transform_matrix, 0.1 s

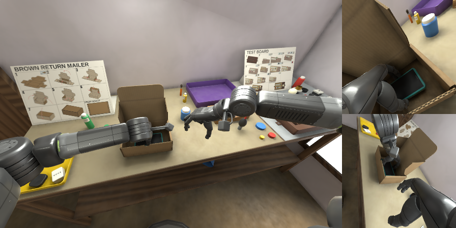R 422 -214 117, 0 0 -100, 71 70 0, 74, tips 15 2 124, 24 91 126, 6 91 125, -10 40 66, -22 39 59. L 498 -11 24, -1 0 -100, -100 6 1, 61, tips 15 -9 124, 23 -85 125, 7 -85 125, -10 -43 56, -22 -42 51. Base. Camera 115 -22 541, 70 -18 -69, -23 -97 2
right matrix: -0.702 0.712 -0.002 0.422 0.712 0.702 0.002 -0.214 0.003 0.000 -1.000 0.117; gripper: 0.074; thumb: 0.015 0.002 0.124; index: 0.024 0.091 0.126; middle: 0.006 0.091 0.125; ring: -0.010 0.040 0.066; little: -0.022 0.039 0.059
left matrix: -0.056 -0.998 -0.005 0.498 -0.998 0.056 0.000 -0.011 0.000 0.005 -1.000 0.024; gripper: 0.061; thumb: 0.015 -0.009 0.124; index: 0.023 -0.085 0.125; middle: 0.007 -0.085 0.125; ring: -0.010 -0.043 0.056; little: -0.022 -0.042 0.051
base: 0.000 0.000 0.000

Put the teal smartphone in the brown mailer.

right matrix: -0.702 0.712 -0.003 0.422 0.712 0.702 0.001 -0.214 0.003 -0.001 -1.000 0.116; little: -0.021 0.039 0.059
left matrix: -0.056 -0.998 -0.005 0.497 -0.998 0.056 -0.001 -0.010 0.001 0.005 -1.000 0.018; gripper: 0.046; thumb: 0.016 -0.025 0.123; index: 0.023 -0.077 0.125; middle: 0.007 -0.078 0.124; ring: -0.010 -0.044 0.055; little: -0.021 -0.041 0.051
